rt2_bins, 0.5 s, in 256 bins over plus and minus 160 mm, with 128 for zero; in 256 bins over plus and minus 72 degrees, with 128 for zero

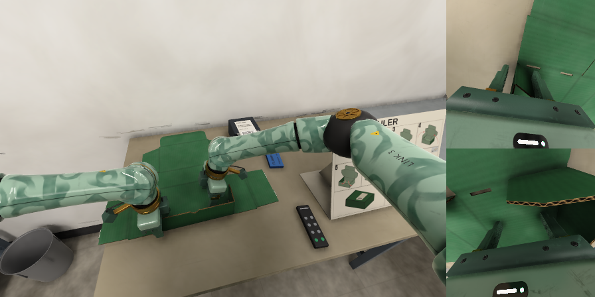R 496 -52 17, 0 26 -97, -100 -2 0, 80. L 428 105 32, 2 0 -100, 100 2 2, 49. Base. Camera 142 -20 568, 71 -17 -68, -24 -97 0

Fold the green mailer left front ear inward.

0 128 128 128 128 128 128 70 125 103 128 128 129 128 229 128 128 128
